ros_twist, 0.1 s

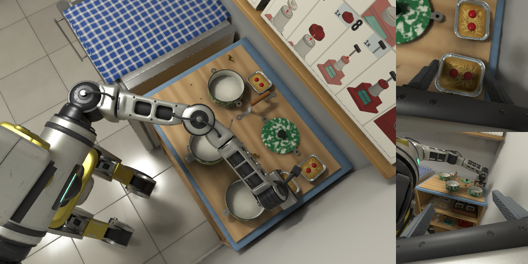R 180 -271 313, 41 90 -14, 87 -33 37, 110. L 664 281 43, 32 45 -84, 82 -58 0, 85. Base. Camera 451 24 1055, -12 29 -95, 92 38 0

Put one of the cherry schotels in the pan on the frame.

right_twist: {linear: {x: 0.000, y: 0.000, z: 0.000}, angular: {x: 0.00, y: 0.00, z: 0.00}}
right_gripper: {position: 0.110}
left_twist: {linear: {x: 0.000, y: 0.000, z: 0.000}, angular: {x: 0.00, y: 0.00, z: 0.00}}
left_gripper: {position: 0.078}
cmd_vel: {linear: {x: 0.000, y: 0.000}, angular: {z: 0.00}}
